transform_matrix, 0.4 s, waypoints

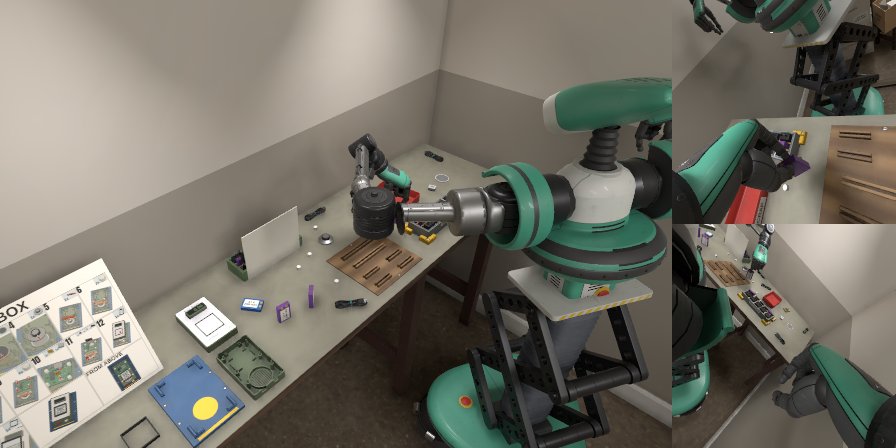R 211 -330 322, 1 0 -100, 71 71 0, 3, tips 15 34 124, 16 60 125, 6 43 74, -10 40 66, -22 39 60. L 395 327 129, 0 -3 -100, 32 95 -3, 0, tips 15 -36 124, 16 -58 126, 7 -45 63, -10 -42 56, -22 -42 50. Base. Camera -658 814 964, 76 -21 -62, -27 -96 0
right matrix: -0.707 0.707 0.008 0.211 0.707 0.707 -0.004 -0.330 -0.008 0.002 -1.000 0.322; gripper: 0.003; thumb: 0.015 0.034 0.124; index: 0.016 0.060 0.125; middle: 0.006 0.043 0.074; ring: -0.010 0.040 0.066; little: -0.022 0.039 0.060
left matrix: -0.947 0.322 -0.001 0.395 0.322 0.946 -0.029 0.327 -0.009 -0.028 -1.000 0.129; gripper: 0.000; thumb: 0.015 -0.036 0.124; index: 0.016 -0.058 0.126; middle: 0.007 -0.045 0.063; ring: -0.010 -0.042 0.056; little: -0.022 -0.042 0.050
base: 0.000 0.000 0.000

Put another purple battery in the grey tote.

right matrix: -0.710 0.704 0.010 0.211 0.704 0.710 0.000 -0.330 -0.007 0.006 -1.000 0.322; thumb: 0.015 0.034 0.125; middle: 0.007 0.043 0.074; little: -0.021 0.039 0.060
left matrix: -0.630 0.776 -0.020 0.417 0.776 0.630 -0.031 0.229 -0.011 -0.035 -0.999 0.132; thumb: 0.016 -0.051 0.119; index: 0.018 -0.043 0.120; ring: -0.011 -0.043 0.056; little: -0.021 -0.041 0.051
base: 0.000 0.000 -0.001
